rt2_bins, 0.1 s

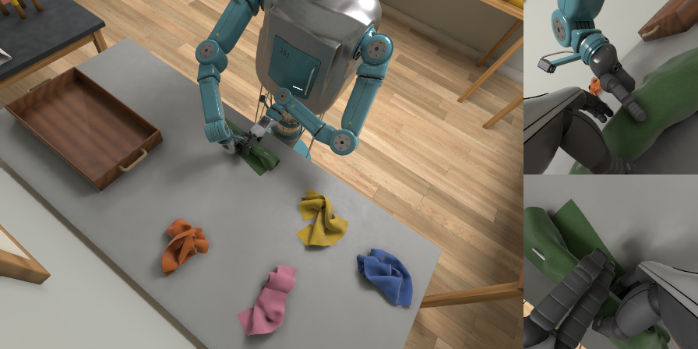R 382 -24 835, -92 -1 -40, 40 0 -92, 20, tips 16 25 125, 21 61 126, 4 59 127. L 388 28 841, 31 1 -95, -95 -1 -31, 77, tips 15 -1 124, 21 -93 126, 4 -94 125. Base. Camera 949 357 1792, -44 -20 -87, -60 79 12

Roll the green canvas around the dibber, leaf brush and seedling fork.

0 128 128 128 128 128 128 242 128 128 128 128 128 128 128 128 128 128 128 127 128 128 128 49 128 128 128 128 128 128 128 128 128 128 128 128
